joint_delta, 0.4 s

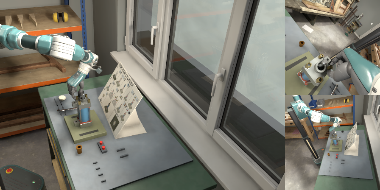R joints -49 93 16 99 107 -92 -154, 250 -446 1005, -4 3 -100, -94 33 5, 6, tips 17 32 124, 16 62 125, 6 45 69, -10 42 62, -21 41 56. Torso joints 868. Base. Camera -837 -1258 1920, 77 30 -56, 40 -92 6

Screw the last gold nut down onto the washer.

R500500500500500500500494t487506500i512495500m500500500r500500500l500500500 B500500500
